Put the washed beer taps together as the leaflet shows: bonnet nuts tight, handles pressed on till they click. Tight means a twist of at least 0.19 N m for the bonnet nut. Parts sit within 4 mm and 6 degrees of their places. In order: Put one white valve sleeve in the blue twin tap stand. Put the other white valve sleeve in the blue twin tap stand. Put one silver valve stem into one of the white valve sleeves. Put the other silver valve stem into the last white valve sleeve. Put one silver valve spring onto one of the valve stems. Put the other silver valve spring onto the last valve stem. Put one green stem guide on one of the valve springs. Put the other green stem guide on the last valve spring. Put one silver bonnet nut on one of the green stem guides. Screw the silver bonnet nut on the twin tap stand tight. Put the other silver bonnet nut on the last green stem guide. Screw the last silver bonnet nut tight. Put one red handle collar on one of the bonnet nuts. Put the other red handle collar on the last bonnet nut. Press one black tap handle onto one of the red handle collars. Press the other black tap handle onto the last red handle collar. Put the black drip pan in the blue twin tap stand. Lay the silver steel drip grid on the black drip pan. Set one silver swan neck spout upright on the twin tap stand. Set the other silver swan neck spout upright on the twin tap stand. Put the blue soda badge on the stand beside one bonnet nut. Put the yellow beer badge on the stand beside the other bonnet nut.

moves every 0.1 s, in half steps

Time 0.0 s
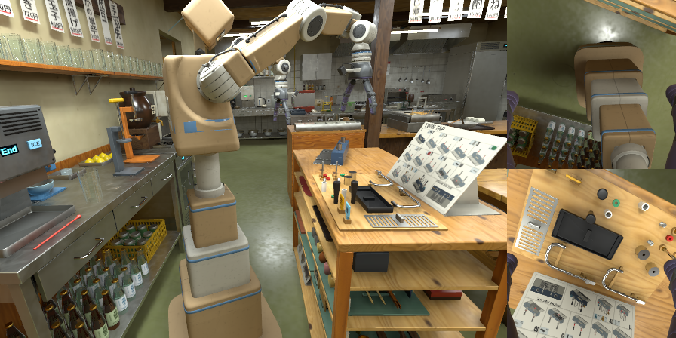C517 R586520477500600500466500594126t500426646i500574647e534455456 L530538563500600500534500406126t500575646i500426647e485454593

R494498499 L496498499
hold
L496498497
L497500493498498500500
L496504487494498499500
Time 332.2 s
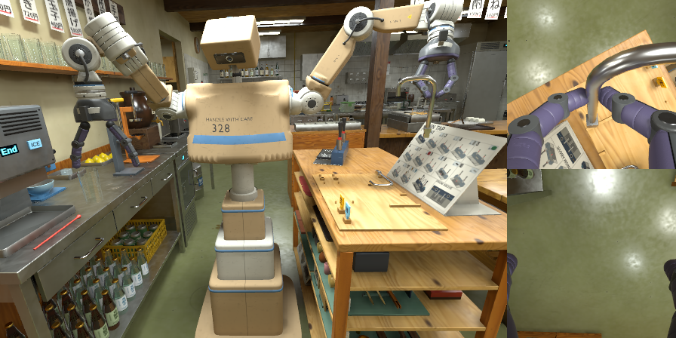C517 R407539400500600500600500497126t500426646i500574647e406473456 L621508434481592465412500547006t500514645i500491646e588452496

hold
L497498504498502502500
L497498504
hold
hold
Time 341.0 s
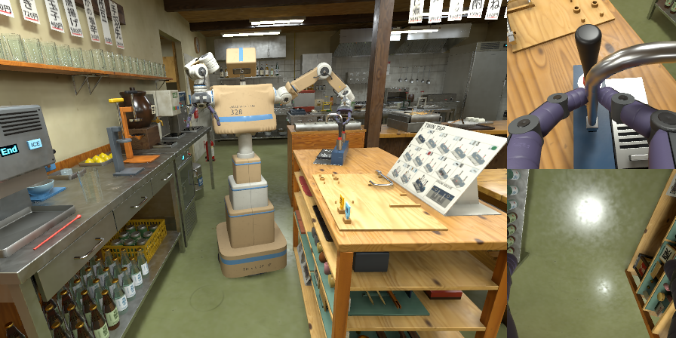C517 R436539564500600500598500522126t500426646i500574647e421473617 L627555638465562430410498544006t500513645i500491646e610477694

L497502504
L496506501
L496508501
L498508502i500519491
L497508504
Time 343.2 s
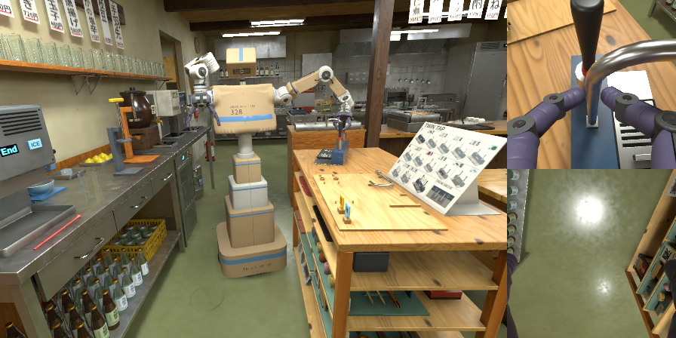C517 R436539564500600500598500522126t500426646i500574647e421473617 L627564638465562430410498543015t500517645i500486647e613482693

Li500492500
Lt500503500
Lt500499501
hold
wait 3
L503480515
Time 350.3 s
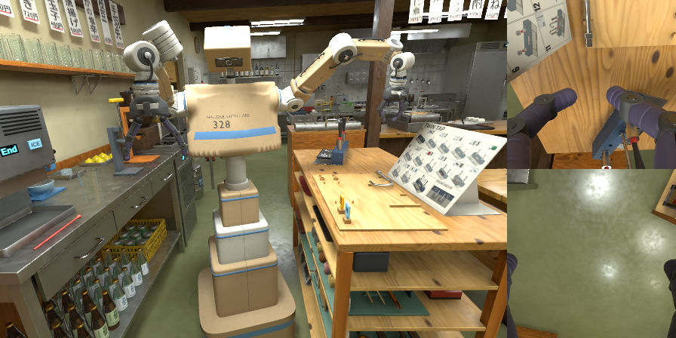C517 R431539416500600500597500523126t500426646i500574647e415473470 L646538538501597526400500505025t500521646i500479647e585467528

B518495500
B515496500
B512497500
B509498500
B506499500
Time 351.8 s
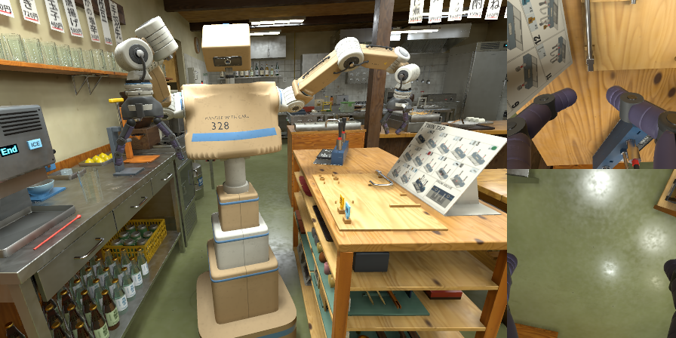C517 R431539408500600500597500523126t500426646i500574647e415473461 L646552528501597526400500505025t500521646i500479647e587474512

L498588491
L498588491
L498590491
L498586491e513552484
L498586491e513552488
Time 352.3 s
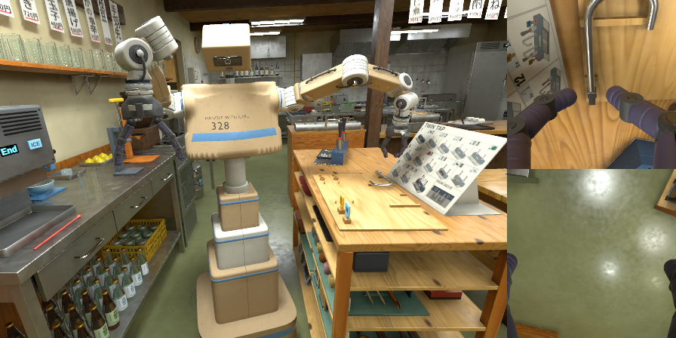C517 R431539408500600500597500523126t500426646i500574647e415473461 L646578525501597526400499505026t500521646i500479647e591490506

L497570493e512548492
L497550495e509536496
L498534498
L498524500
hold
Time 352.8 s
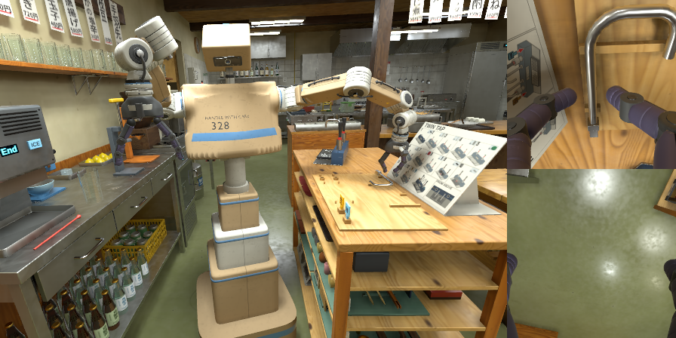C517 R431539408500600500597500523126t500426646i500574647e415473461 L646592523501597526400500505026t500521646i500479647e594499505

L496500501
hold
hold
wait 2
L498494502
hold
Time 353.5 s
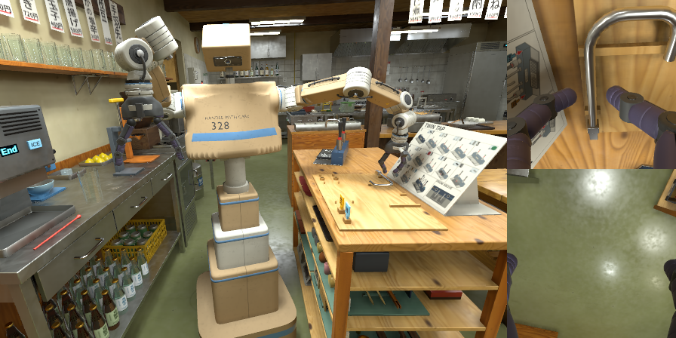C517 R431539408500600500597500523126t500426646i500574647e415473461 L646593523501597525400500505026t500521646i500479647e593499505

hold
hold
L498508500513500498500
L500516500525500497500
L498518498531500498500
L498516498531500498500
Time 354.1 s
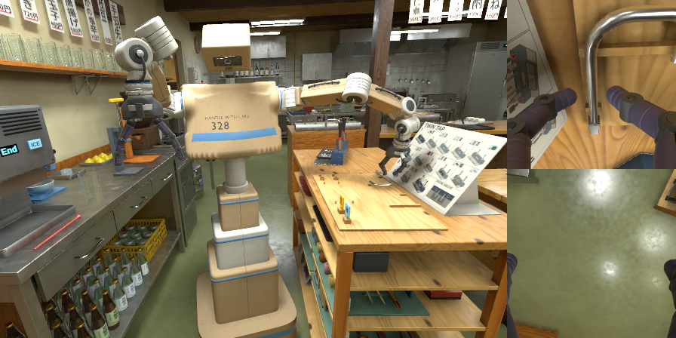C517 R431539408500600500597500523126t500426646i500574647e415473461 L646596523502592540400500505026t500521646i500479647e592505502

L498514500531500496500
L498516500529500498500
L496522501525500499500
L498524502517498497500
L498520502
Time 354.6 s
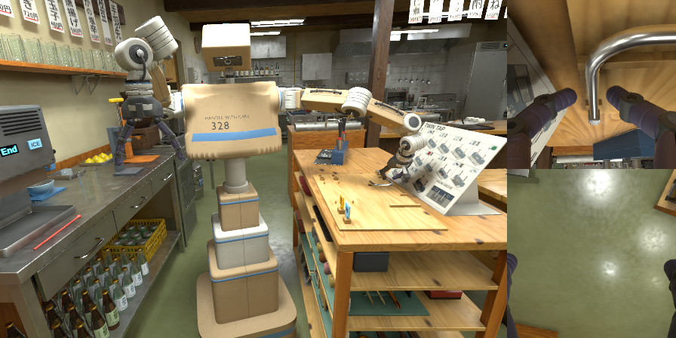C517 R431539408500600500597500523126t500426646i500574647e415473461 L646602523503579561400500505026t500521646i500479647e594518503

L497514504
L495506503500502500500
hold
hold
L498496502t500494500i500505500
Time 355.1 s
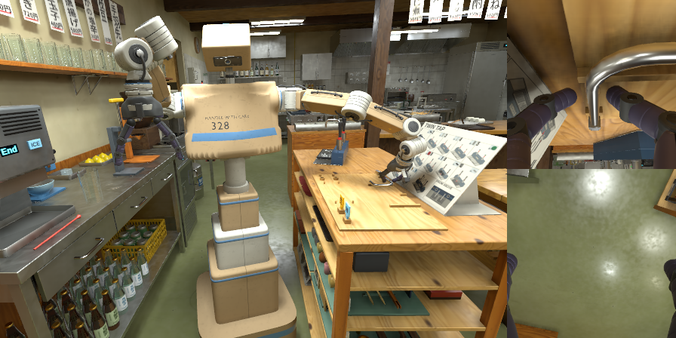C517 R431539408500600500597500523126t500426646i500574647e415473461 L646604523503578562400500505025t500521646i500479647e594520504

hold
Lt500494500i500505500
Li500505500
Lt500500499i500505500
Li500505500
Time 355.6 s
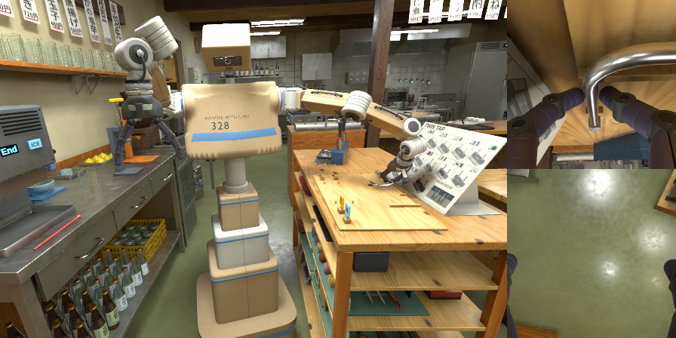C517 R431539408500600500597500523126t500426646i500574647e415473461 L647604523503578562400500505012t500515646i500487647e595520504

Lt500501500i500505500
Li500505500
Lt500495498i500508496
Lt500488495i500516492
Lt500483493i500522488
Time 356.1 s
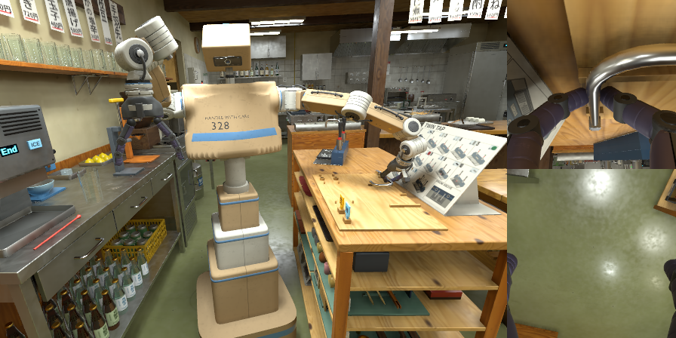C517 R431539408500600500597500523126t500426646i500574647e415473461 L647604523503578562400500505007t500514645i500491646e595520504

Li500520489
Li500521489
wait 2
L495472503
L496444501
L495420497496500501500
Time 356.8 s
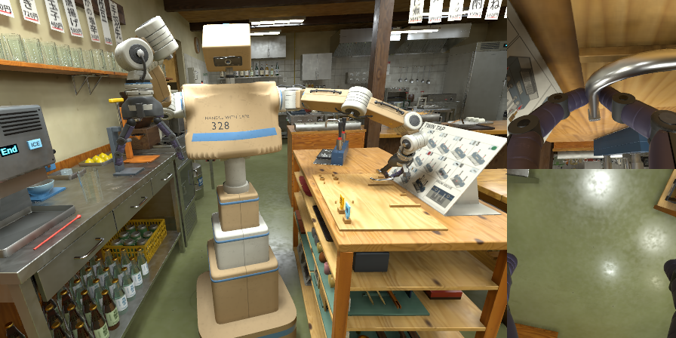C517 R431539408500600500597500523126t500426646i500574647e415473461 L647597523504579561400500505006t500514646i500491646e593516502

L493406495494500501500
L491400492492502500500
L491402494487502502500
L493400495485502503500e486418509
L493402495485502503500
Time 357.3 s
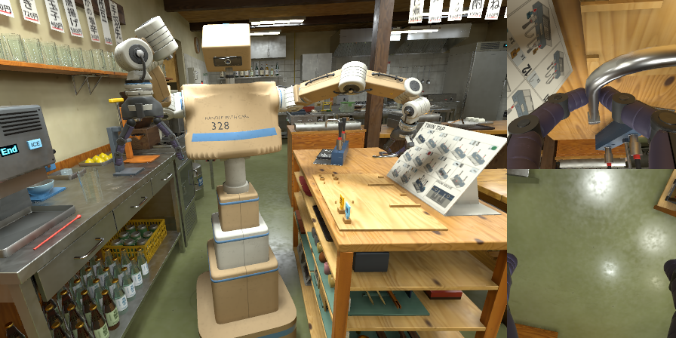C517 R431539408500600500597500523126t500426646i500574647e415473461 L646571520504586551400500507006t500514646i500491646e587494500

L493404493484502501500
L493400495482500500500
L493402495483502503500
L493404493483502503500
L493402493483502503500
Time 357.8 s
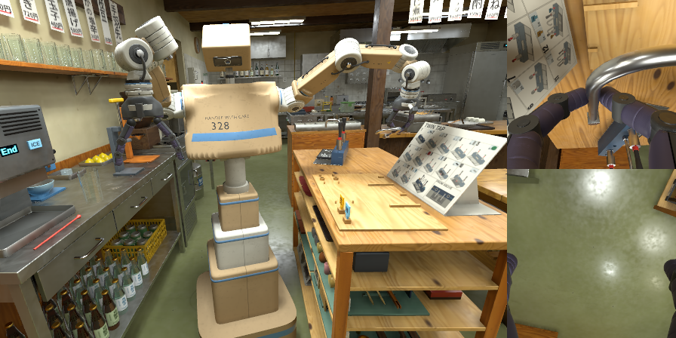C517 R431539408500600500597500523126t500426646i500574647e415473461 L645544517504594535400501509006t500514646i500491646e584474510

L493406495487502502500
L495416495491500502500
L495428495494500501500
L495448497496500501500
L494466499
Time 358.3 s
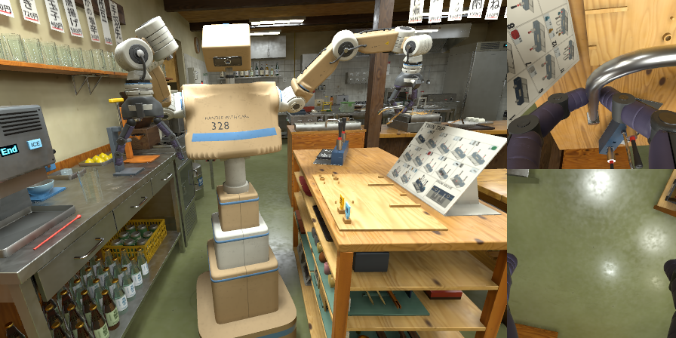C517 R431539408500600500597500523126t500426646i500574647e415473461 L644526515503596528401500510006t500514646i500491646e585464523

L496482501
L496492501
hold
hold
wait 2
L495498503
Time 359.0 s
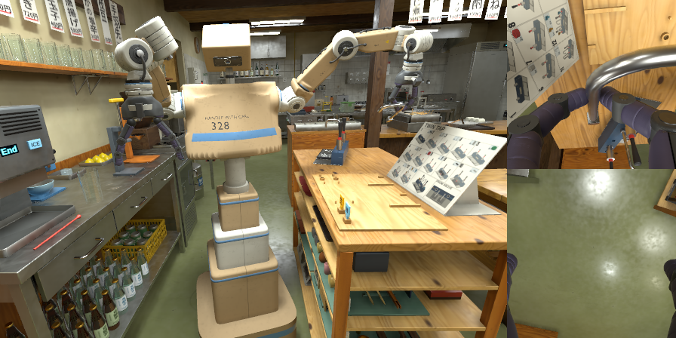C517 R431539408500600500597500523126t500426646i500574647e415473461 L644525515503596528400500510006t500514646i500491646e586463525

hold
L495498503
hold
Lt500484493i500520490
hold
B499500500
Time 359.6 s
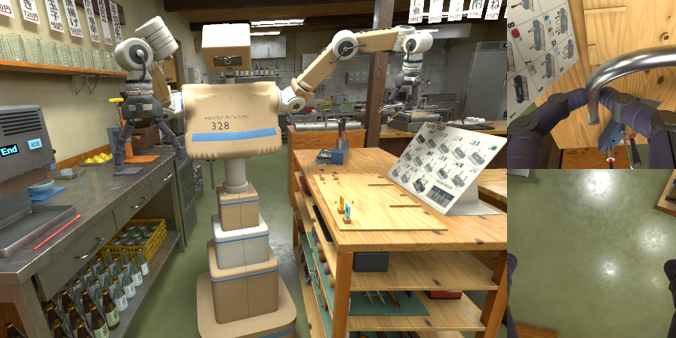C517 R431539408500600500597500523126t500426646i500574647e415473461 L644525515503596528400500510006t500514646i500491646e586463524

B495501499
B489502498
B483503498
B478504497
B472505496
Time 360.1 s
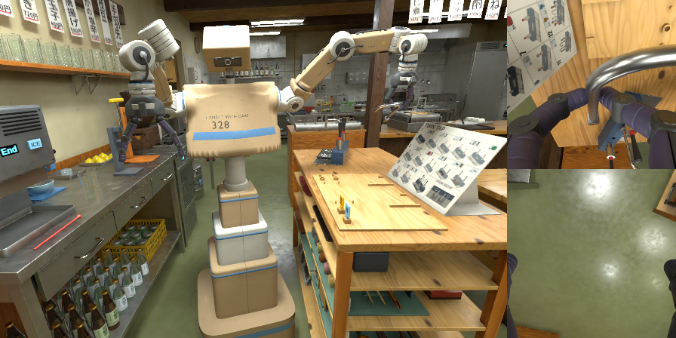C517 R430539417500600500597500522126t500426646i500574647e414473469 L643525522503596528401500511006t500514646i500491646e585463531

B467506496
B462507495
B456508494
B452509493
B447510493
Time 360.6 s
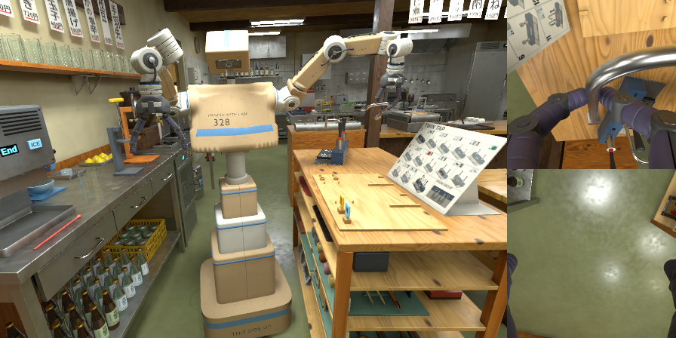C517 R426539442500600500598500520126t500426646i500574647e411473493 L642525542504596528401500513006t500514646i500491646e584463551

B444510493
B440511491
B437512491
B435512491
B433512491
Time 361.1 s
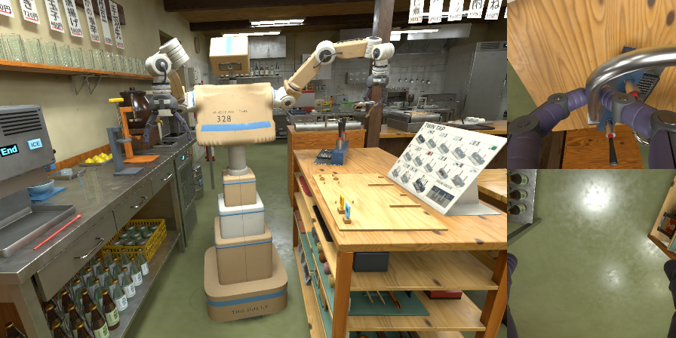C517 R421539479500600500599500517126t500426646i500574647e408473529 L640525571505596528401500516006t500514646i500491646e583463581

B431513491
B431513490
B430513490
B429513490
B430513490
